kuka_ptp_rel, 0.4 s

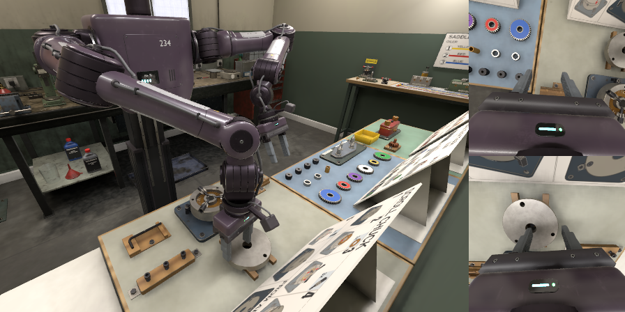R joints 89 2 -116 52 -68 14 -44, 585 -43 917, 0 -1 -100, 12 -99 1, 60. L joints 106 68 -120 130 -60 -30 -31, 452 256 1002, 47 3 -88, 7 -100 0, 60. Torso joints 814. Base. Camera 859 -283 1375, -67 55 -49, 63 77 1

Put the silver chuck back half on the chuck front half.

R: PTP_REL {A1 -1.22, A2 -1.04, A3 -0.74, A4 -2.21, A5 0.83, A6 0.27, A7 -0.71}
